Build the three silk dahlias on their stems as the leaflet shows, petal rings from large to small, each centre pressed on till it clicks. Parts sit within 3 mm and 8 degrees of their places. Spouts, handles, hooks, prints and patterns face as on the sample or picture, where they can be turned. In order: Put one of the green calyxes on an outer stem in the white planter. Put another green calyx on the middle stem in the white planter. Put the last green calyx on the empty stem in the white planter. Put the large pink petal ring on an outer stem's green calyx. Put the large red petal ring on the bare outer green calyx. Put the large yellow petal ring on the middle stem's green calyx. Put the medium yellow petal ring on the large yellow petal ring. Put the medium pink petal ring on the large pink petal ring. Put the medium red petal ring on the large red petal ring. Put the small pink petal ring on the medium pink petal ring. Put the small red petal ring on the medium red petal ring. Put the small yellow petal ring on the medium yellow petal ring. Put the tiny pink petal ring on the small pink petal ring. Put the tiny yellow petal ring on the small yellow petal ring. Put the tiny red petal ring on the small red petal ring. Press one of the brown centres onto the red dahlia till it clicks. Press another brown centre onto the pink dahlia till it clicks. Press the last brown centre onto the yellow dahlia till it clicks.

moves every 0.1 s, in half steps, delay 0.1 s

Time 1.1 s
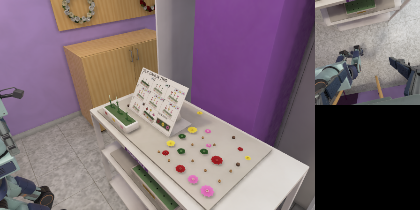C532 R374618387500600500567500426138e285552394

hold
B501499500
B503496500
B507491500
B511486500
B514482500
B517479500
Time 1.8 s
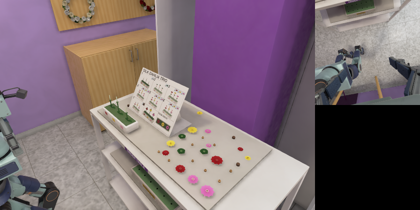C532 R377618387500600500567500426138e290552393

B520475500
B522472500
B524469500
B526467500
B527465500
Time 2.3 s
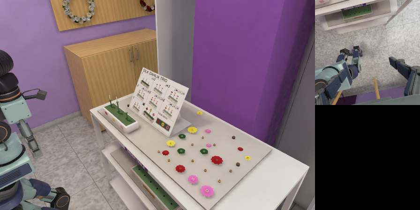C532 R396618383500600500567500426138e308552390

B528464500
B529463500
B530463501
B530463501
B529464500
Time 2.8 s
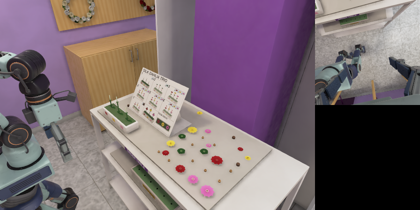C532 R421618379500600500567500426138e333552386

B527465500
B526467500
B524469500
B522471500
B520475500
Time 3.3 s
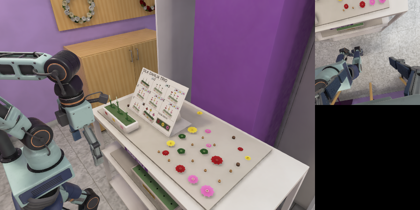C532 R445618375500600500567500426138e356552381

B517478500
B514482500
B511486500
B508491500
B504495500
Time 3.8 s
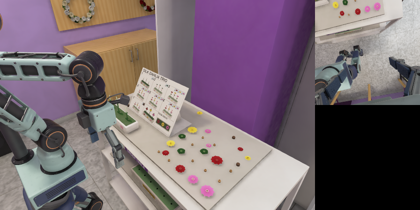C532 R459618372500600500567500426138e371552379

hold
hold
B501499500
B502498500
B503497500
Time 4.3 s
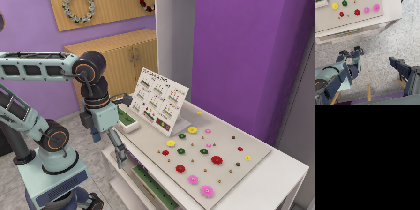C532 R460618372500600500567500426138e372552379

B503496500
B503495500
B504495500
B505495500
B505494500
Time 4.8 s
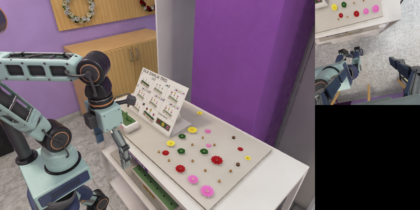C532 R463618372500600500567500426138e375552378

B505493500
B505493500
B505493500
B506493500
B506492500
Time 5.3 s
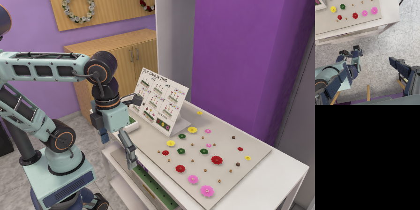C532 R468618371500600500567500426138e380552377

B507492500
B507492500
B506492500
B506491500
B507491500
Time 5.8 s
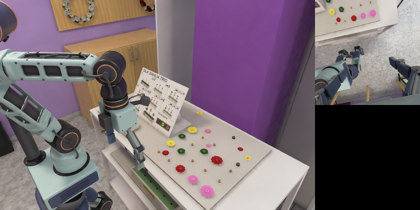C532 R473618370500600500567500426138e385552376

B507492500
B506492500
B506492500
B506493500
B506493500
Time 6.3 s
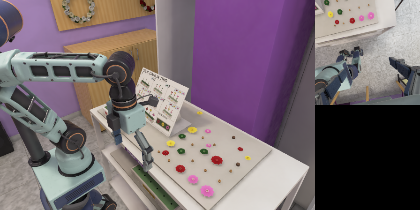C532 R479618369500600500567500426138e391552375

B505493500
B505493500
B505494500
B504495500
B503496500
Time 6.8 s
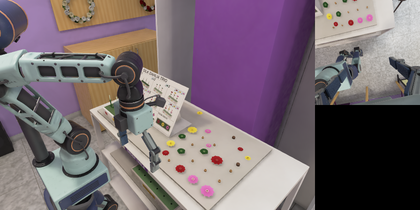C532 R483618368500600500567500426138e396552375

B503496500
B503496500
B503497500
hold
B501499500
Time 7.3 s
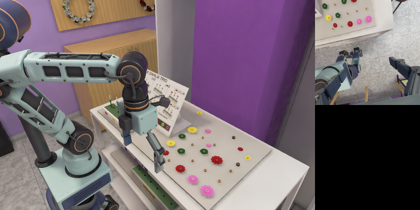C532 R486618368500600500567500426138e398552374

hold
hold
hold
hold
hold
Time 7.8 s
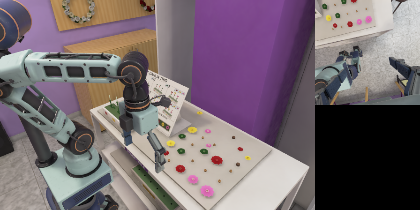C532 R487618368500600500567500426138e399552374

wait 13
R514514516500500500460
R530528535500500500460
R543542556500496500460
R550550566500494500460
R557554572500494500460
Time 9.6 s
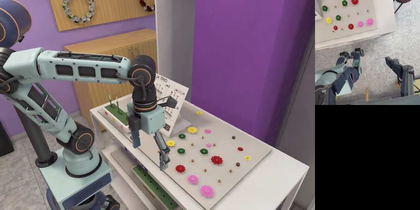C532 R492624375500600500568500427114e404550377

R555552570501494498460
R544542556501494498470
R534532543501494498500
R531530538e539492553
R529530537501496498500e538494556
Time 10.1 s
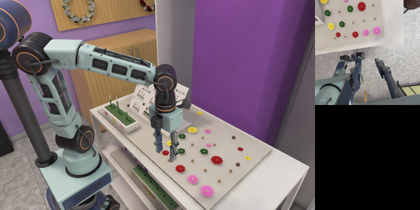C532 R505636391499600500572500430055e420544393

R526524532
R522518525501496498500
R521518521
R521520522500498500500
R520520526500498500500e531516450
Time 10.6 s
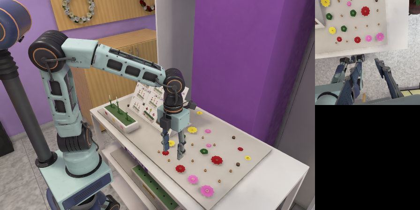C532 R511642399500600500574500433055e428545394

R525524530500496500500e539520451
R539538546501494498500
R552552567500492500500
R556556574500492500500
R557558572501492498500
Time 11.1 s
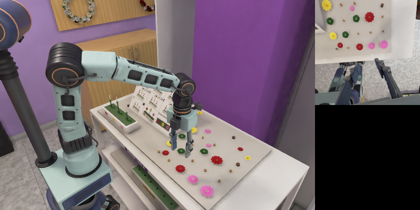C532 R519650409500600500576500435055e444552381

R555556571501492498500
R557556572501492498500
R557556572501492498500
R555556571501492498500e578548532
R555558570501492498500e574550540
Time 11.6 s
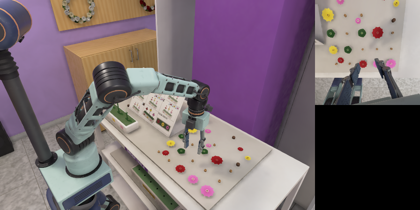C532 R536668431499600500581501442055e471566383

R554558567501494496500e567554542
R554558567501496496500e562558545
R549552562501496498500e553558540
R539544546e544554527
R527532530e530544511
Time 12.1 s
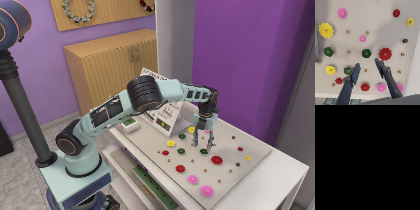C532 R550684450499600499584500447055e490582395

R513512514e513522499
hold
hold
hold
R500500500
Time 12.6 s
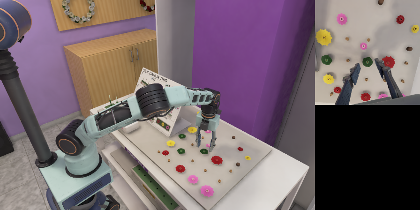C532 R553688454499600499585500447055e494588397

hold
R498512499500504500500
R498526499502506499500
R498530499502506499500
R499522498
R500512500500500500500
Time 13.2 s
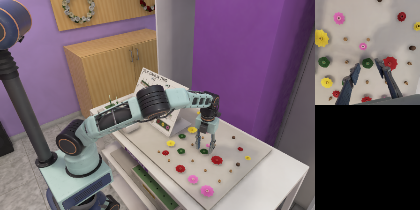C532 R553692453500600501583500444055e495589396

hold
hold
R500500500500500500482
hold
hold
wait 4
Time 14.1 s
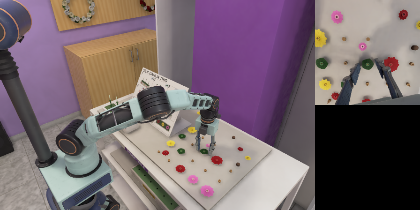C532 R553694454500600501583500444053e495590396

hold
hold
hold
R500500500500500500495
hold
hold
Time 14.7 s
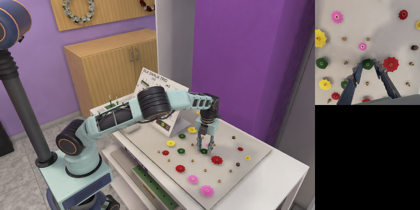C532 R553694454500600501583500444040e495590396

R500484500
R497466497
R474450489
R446442477
R423442470
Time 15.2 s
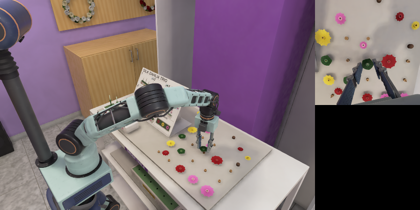C532 R552689453500600501583500444039e492585394

R413446469e430428468
R405450469e423428472
R404452471e420434475
R401452474e414436482
R400454480e408440489
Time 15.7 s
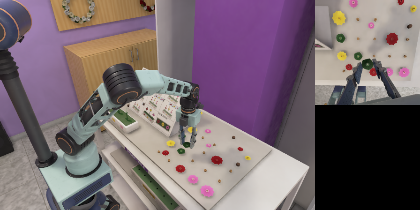C532 R527673444501600500583499444039e472565386

R398454486499498502500e401444499
R398454494e396448508
R401458503
R406462511
R405462521e429484488
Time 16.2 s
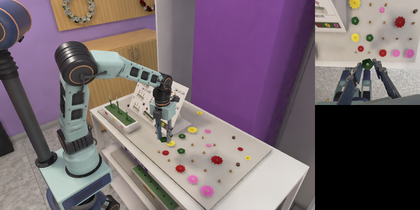C532 R500661441502600500583498444039e443550386

R402462533e456500465
R406464546e476506466
R409468558e488504482
R415472567e496498505
R421474575e499492525
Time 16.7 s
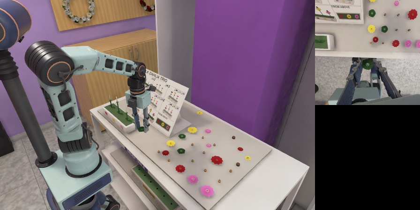C532 R474652451501600499583499444039e431548382

R427478583e496488543
R429480588502498501500e493486556
R435482592e487484567
R438484595e481486574
R439488597
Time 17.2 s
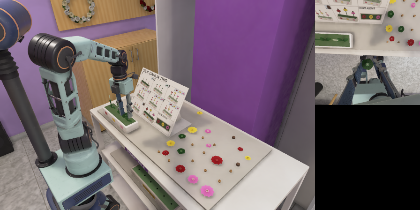C532 R454647473501600499584498445039e428545395

R441490600
R445492599
R447494601
R449496602
R450498602
